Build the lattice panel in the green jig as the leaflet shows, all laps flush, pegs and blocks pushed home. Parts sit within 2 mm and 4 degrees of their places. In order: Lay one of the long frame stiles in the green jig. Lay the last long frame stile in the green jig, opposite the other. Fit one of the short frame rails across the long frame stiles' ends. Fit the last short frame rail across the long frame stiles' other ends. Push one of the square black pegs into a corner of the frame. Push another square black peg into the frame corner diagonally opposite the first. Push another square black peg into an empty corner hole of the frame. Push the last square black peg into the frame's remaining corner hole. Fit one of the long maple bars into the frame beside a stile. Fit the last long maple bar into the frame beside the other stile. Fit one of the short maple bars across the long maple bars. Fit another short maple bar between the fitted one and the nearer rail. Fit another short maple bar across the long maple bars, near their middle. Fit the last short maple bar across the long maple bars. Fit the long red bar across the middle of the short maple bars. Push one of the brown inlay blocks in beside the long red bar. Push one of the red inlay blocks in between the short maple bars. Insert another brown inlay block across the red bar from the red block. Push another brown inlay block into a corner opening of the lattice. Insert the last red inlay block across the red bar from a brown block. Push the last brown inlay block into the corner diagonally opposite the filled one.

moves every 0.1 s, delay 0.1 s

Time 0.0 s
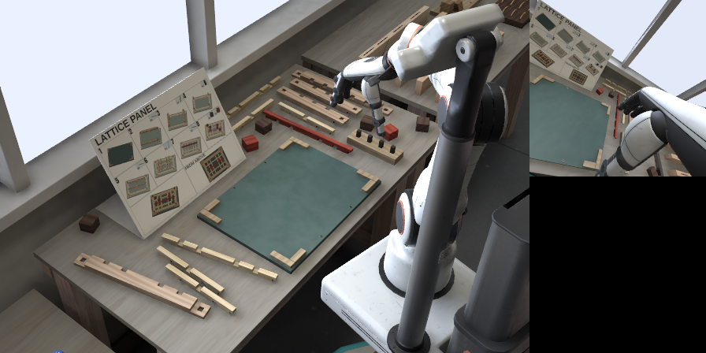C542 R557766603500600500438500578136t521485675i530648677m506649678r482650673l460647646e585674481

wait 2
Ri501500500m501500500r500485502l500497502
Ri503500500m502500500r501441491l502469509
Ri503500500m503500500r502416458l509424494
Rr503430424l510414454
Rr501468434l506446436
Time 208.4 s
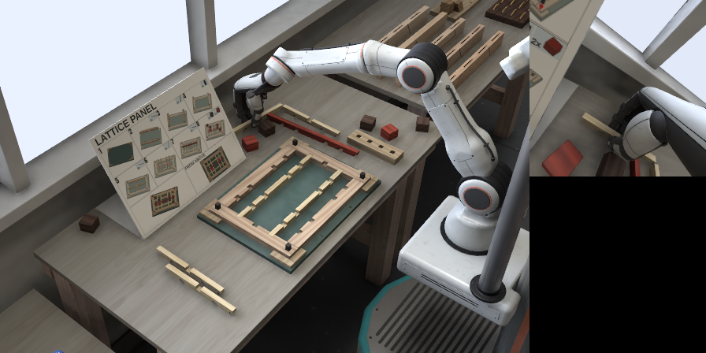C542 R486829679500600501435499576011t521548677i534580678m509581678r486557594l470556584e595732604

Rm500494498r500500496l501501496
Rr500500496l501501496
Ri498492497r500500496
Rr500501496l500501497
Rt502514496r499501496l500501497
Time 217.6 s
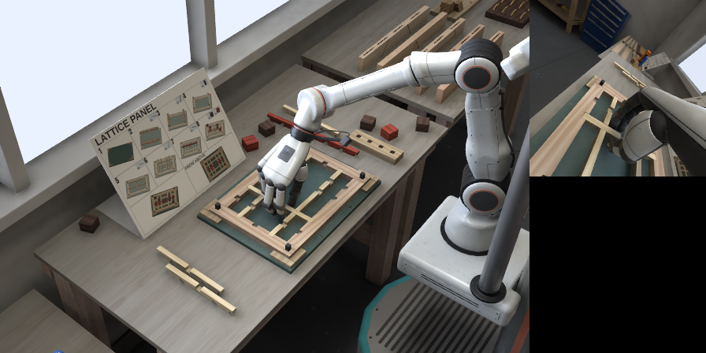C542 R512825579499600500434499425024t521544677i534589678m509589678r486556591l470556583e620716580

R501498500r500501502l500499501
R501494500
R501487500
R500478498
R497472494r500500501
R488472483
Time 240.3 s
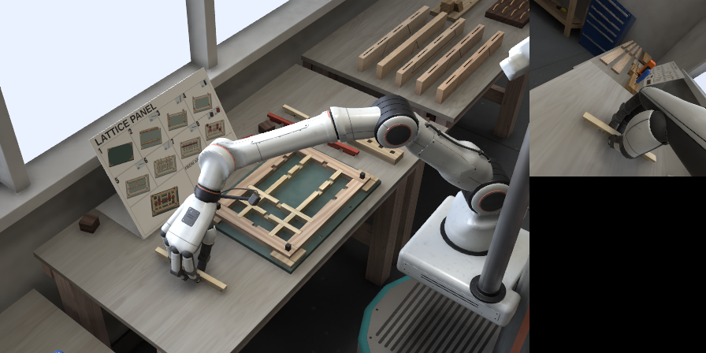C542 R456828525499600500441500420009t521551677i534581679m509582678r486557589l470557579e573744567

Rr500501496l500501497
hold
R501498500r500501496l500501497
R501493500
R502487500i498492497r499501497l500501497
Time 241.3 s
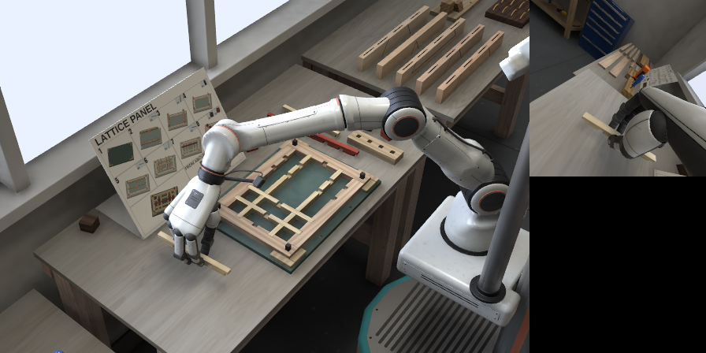C542 R460815529499600500441499420009t521551677i534581678m509582678r485560580l469559572e577739568

R536489536
R537496537
R538498537
R539500538501500499500
R538500537501501499500
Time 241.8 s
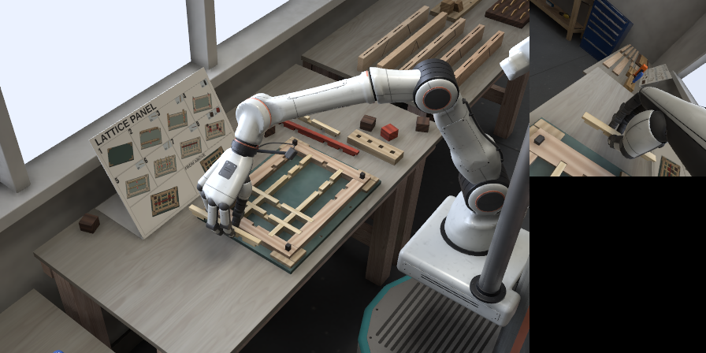C542 R479811548498600499440498420009t521551677i534581678m509582678r486561580l469559572e595725575

R538500537
R539500538
R539500538500500498500
R539500538
R538500538
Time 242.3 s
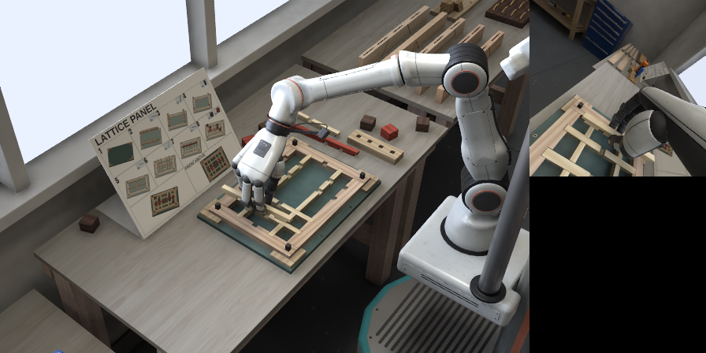C542 R499811568498600498439497421009t521551677i534580678m509582678r486561580l469559572e612718579

R538501538
R538501538501501499500
R538501537
R537503536
R534505534500500498500
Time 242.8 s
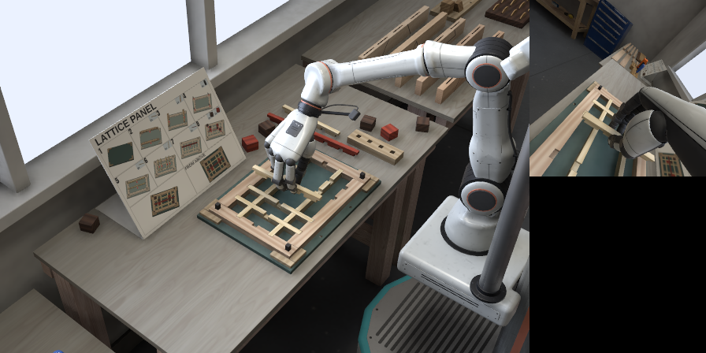C542 R519811588497600498438497422009t521551677i534580678m509582678r486561580l469559572e626714580

R527508527
R521511521
R512511512
R506509506
R502505502
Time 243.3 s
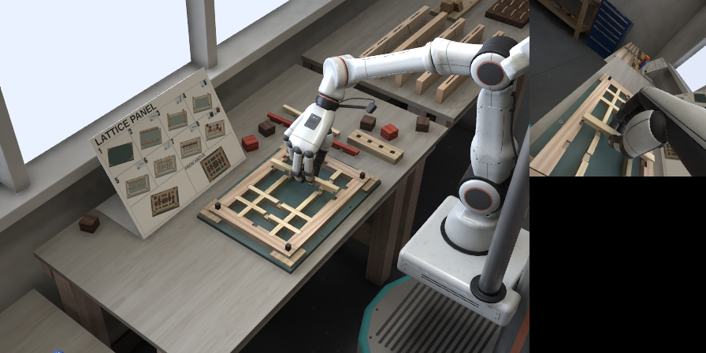C542 R529816599498600498437497422009t521551677i534580678m509582678r486561580l469559572e630714580

hold
R501500500
hold
hold
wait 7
R499501500499503504500
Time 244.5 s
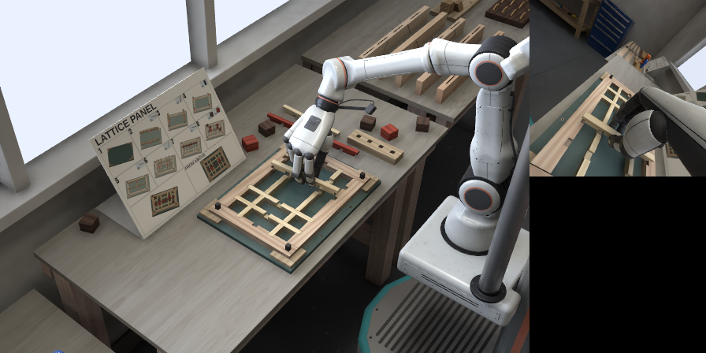C542 R530817600499600498438498422009t521551677i534580678m509582678r486561580l469559572e629714581

R497502500497505507500
R499504501496503508500
R501506501495501506500
R501506500497500504500
R501505500
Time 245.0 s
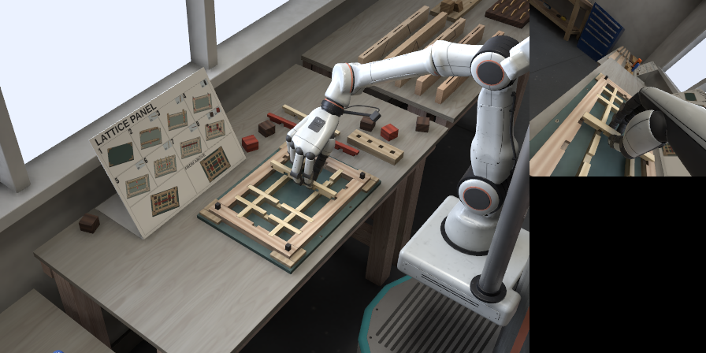C542 R528820600488599492435486426009t521551677i534580678m509582678r486561580l469559572e631714581

R501504500500500500500
R500503500
R500504500
R501504500
R502504500
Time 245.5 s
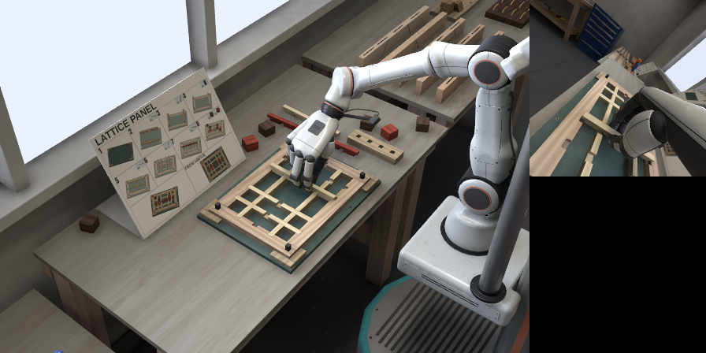C542 R528822599488599492435486425009t521551677i534580678m509582678r486561580l469559572e629714582

R502504501
R502503502
R503503503
R504503504
R504503503501500499500
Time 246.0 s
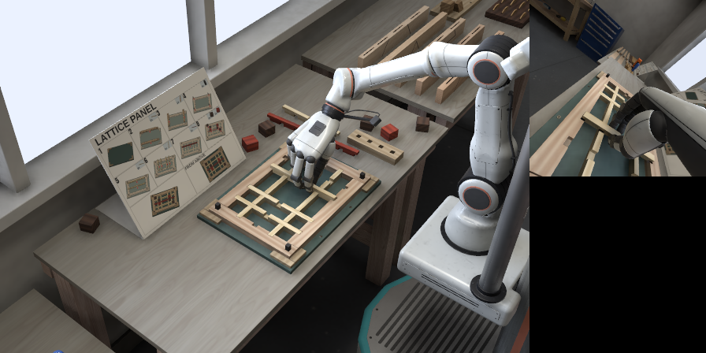C542 R529823600487599492435486425009t521551677i534581678m509582677r486561580l469559572e629714582

R501504500504500496500
R498503498506500494500
R498502498506500495500
R499502498505500497500
R500501499
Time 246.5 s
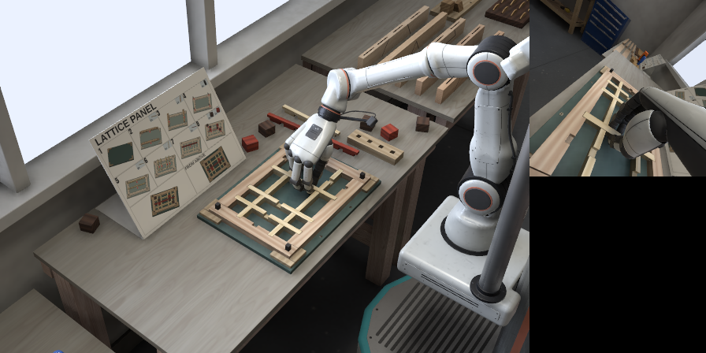C542 R529825600495600500434496425009t521551677i534580678m509582677r486561580l469559572e629714581

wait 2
Rt501507498i499497499m500497499
Rt500501500i500500501m500499500
Rt500499500i500501500m500501500
Rt500498500i500502500m500502500
Ri500502499m500503499
Rt500498500i500503500m500503500
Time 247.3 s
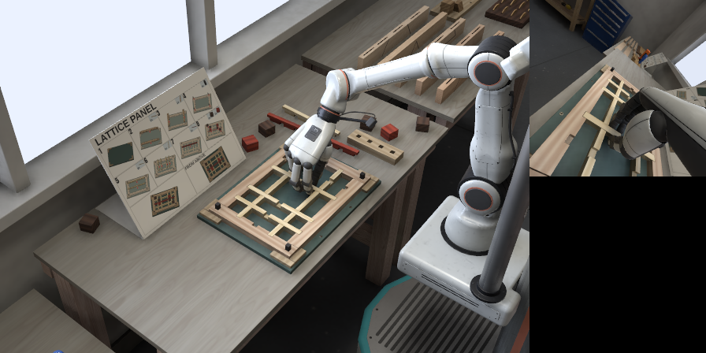C542 R529825600495600501434498425013t521549677i534582678m509583678r486561580l469559572e629714581

Rt500495500i500507500m500505500r500497504l501498504
Ri500506500r500496505l500498504
Rt500497500r500498509l501498508
Ri500501500r500499505l501499506
Rr500500503l500500504
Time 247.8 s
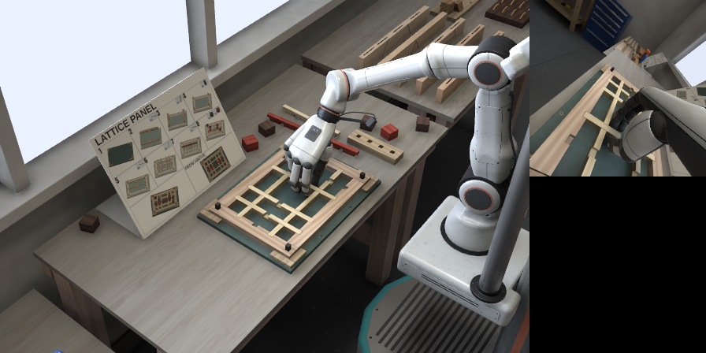C542 R529825600495600501434498425024t521544677i534589678m509589677r486557585l469557577e629714581

Rr500500503l500500502
Rr500500503l500500503
Rr500500503
Rr500500503
R501497500l501499501
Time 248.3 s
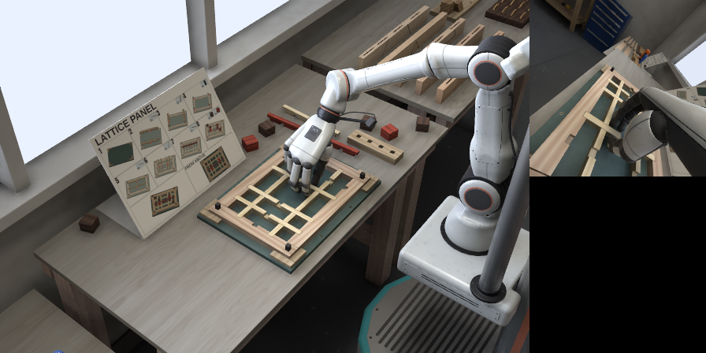C542 R529825600495600501434498425025t521543677i534589678m509589677r486557591l469556583e629714581

R501491500
R501482502
R501473505
R503472516500500499500
R505476533
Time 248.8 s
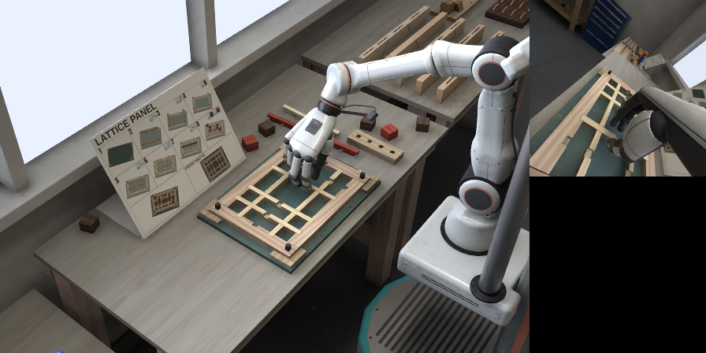C542 R529818601495600501434498425025t521543677i534589678m509589677r486557593l470555585e631714580

R506484547
R507492554499500498500
R507498556
R507501556
R507501557500499498500
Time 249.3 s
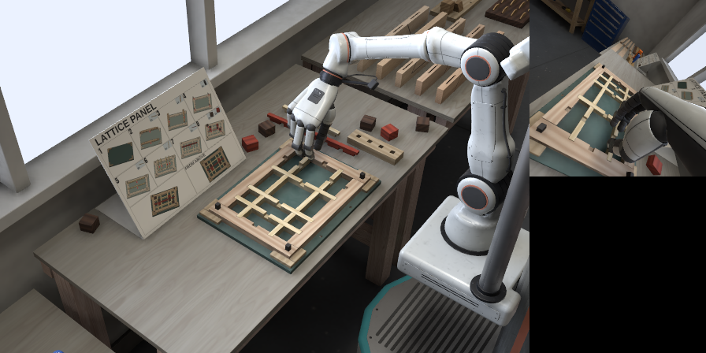C542 R532811625496600500434498425025t521543677i534589678m509589677r486557593l470555584e626715587

R507501557
R507501557
R508501556501500498500
R508503555
R507506553
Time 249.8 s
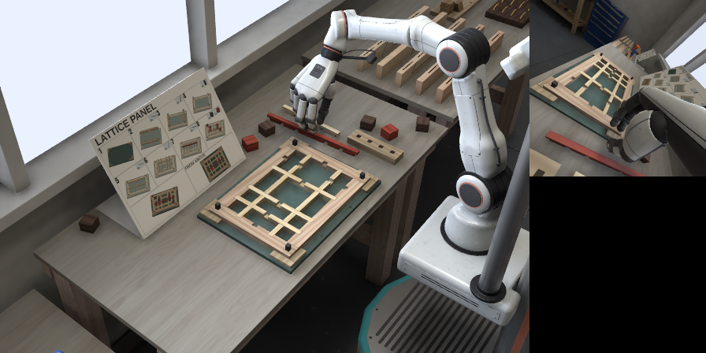C542 R535811655498600499435498424025t521543677i534589678m509589677r486557593l470555584e616722605

R506510546501500499500
R505514535
R503516523501500499500
R502513511
R501509503
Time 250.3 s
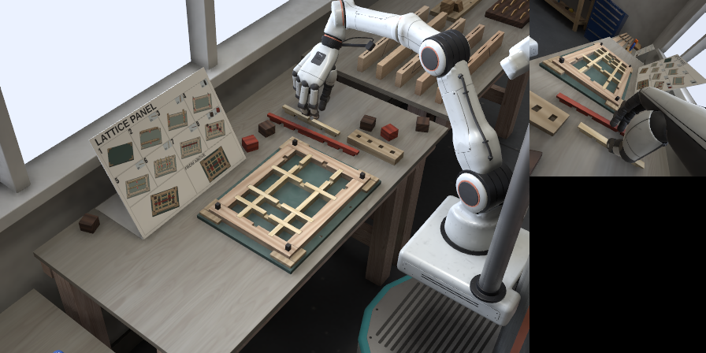C542 R538817677499600499435499424025t521543677i534589678m509589677r486557593l470555584e611732621

hold
hold
hold
hold
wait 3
R500504500
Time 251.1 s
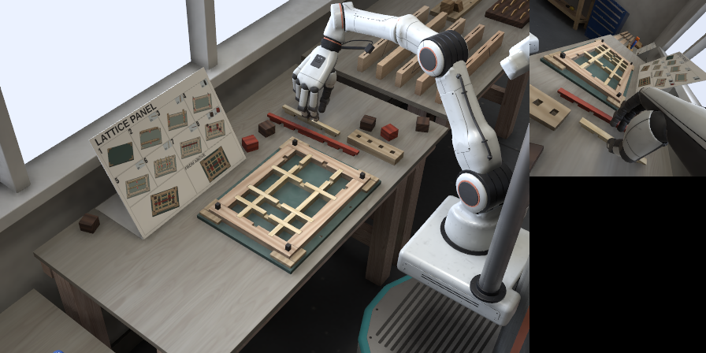C542 R538819678500600500435500424025t521543677i534589678m509589677r486557593l470555584e611733621

R500510500500500501500
R500516500
R500518500
R500515500
R500509499
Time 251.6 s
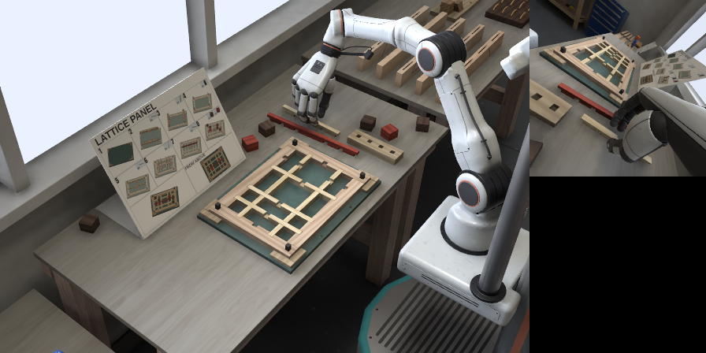C542 R538826678499600499435499424025t521543677i534589678m509589677r486557593l470555584e610734623

R501504499
hold
Rm500501501
hold
Rt500504500i500497500m500498501
Rt500506500i500494500m500495500
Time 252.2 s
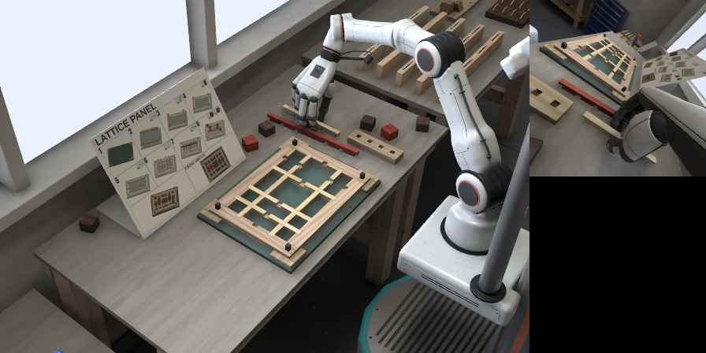C542 R538828678499600500435499424025t521543677i534589678m509589678r486557593l470555584e610735623

Rt500506500m500494500
Rt500506500i500494500m500494500
Rt500505500i500494500m500494500
Rt500501500i500497500m500499500
Rt501506498i499497499m499497498r500500499l500500499
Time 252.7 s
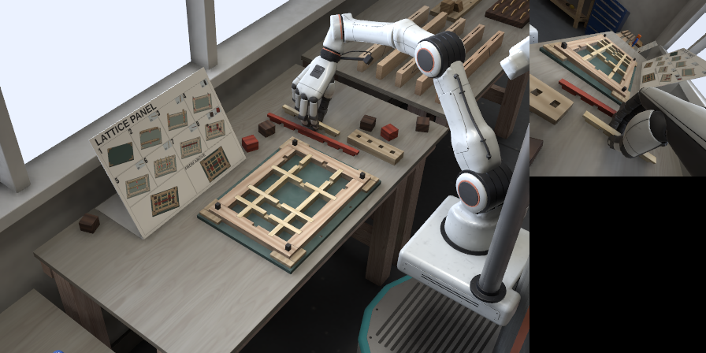C542 R538828678499600500435499424011t521550677i534582679m509582679r486557593l470555584e610735623

Rt501512496i499496498m499496497r500500496l501501497
Rt502516495i498494497m499494497l501501496
Rr500500496l501501496
Ri499492497m500492497r500500496l501501496
Rr500500496
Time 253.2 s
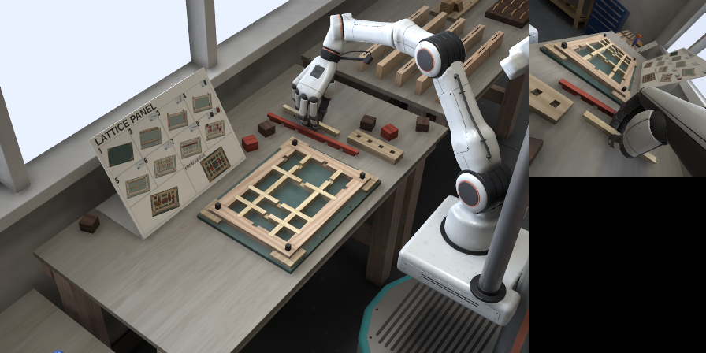C542 R538828678499600500435499424009t521551677i533582678m509582678r486557589l470556581e610735623

Rr500501496l500501497
Rr500501496l500500497
hold
R500499499m499493497r499501496l500501497
hold
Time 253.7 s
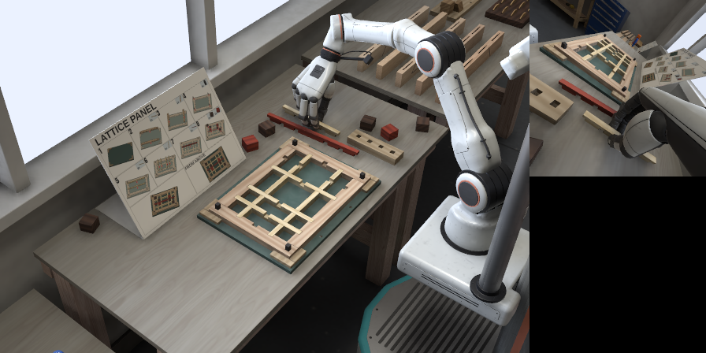C542 R538828678499600500435499424009t521551677i534582678m509581678r486558583l470557576e610735623

hold
Rt501515495r500502498l500501498
hold
hold
R501493499
R501486499
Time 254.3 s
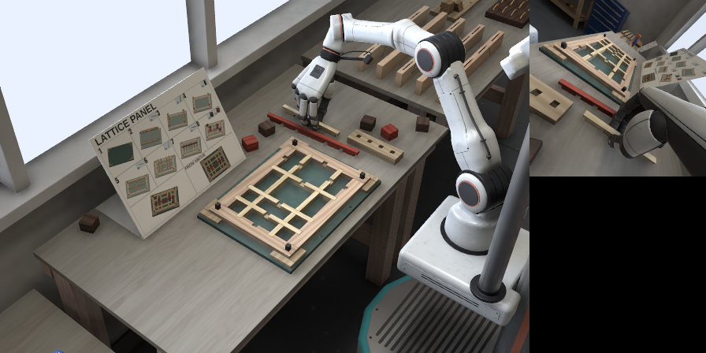C542 R538828678499600500435499424009t521551677i534582678m509582678r486560579l469559572e610735623

R501475497
R500467492
R500467476
R500473460
R500484450499499500500
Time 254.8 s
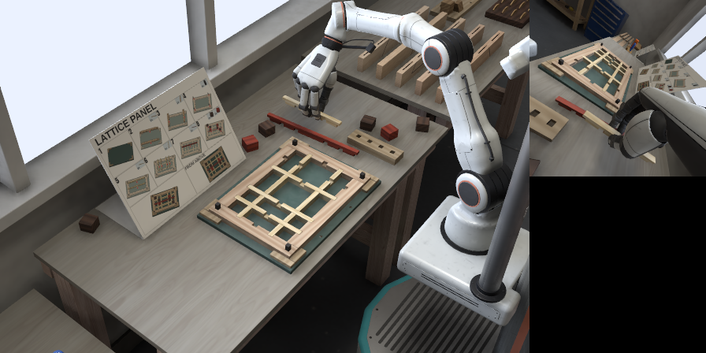C542 R538814671499600500435499424009t521551677i534581678m509582678r486560579l469559572e612729617

R500491445
R500497444499499500500
R501498444499498500500
R501499443
R500499444499499501500
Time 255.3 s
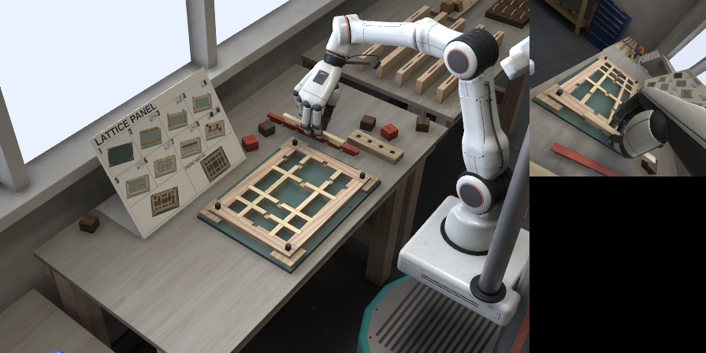C542 R537811642499600500437499423009t521551677i534581678m509582678r486560579l469559572e620719598

R500501445
R500504449
R500507457498499501500
R501510466
R501510481
